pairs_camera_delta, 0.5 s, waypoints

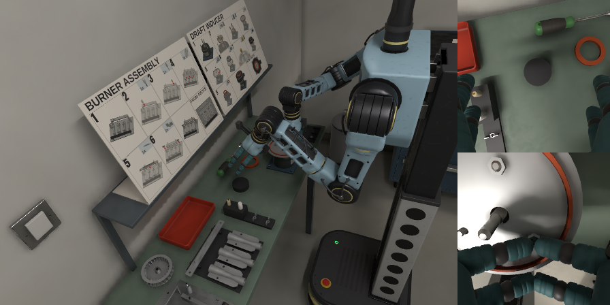R 274 -35 1262, 20 78 59, 34 -62 71, 0, tips 19 -8 109, 19 9 109, -19 6 107, -19 -6 108. L 62 18 1082, -26 51 82, 65 -54 54, 112, tips 19 66 131, 19 -66 131, -19 -66 131, -19 66 132. Base. Camera 876, -13 -78 -62

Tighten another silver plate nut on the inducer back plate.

R: position x=+0 y=+2 z=-1 rotation rx=+0.9 ry=+5.5 rz=+4.3 grip=-1 thumb thumb_x=+0 thumb_y=+6 thumb_z=-4 index index_x=+0 index_y=-10 index_z=-6 middle middle_x=+0 middle_y=-7 middle_z=-5 ring ring_x=+0 ring_y=+7 ring_z=-5 | L: position x=+0 y=+0 z=+0 rotation rx=+0.0 ry=+0.0 rz=+0.0 thumb thumb_x=+0 thumb_y=+0 thumb_z=+0 index index_x=+0 index_y=+0 index_z=+0 middle middle_x=+0 middle_y=+0 middle_z=+0 ring ring_x=+0 ring_y=+0 ring_z=+0 | base forward=+0 left=+0 turn_left=+0.0
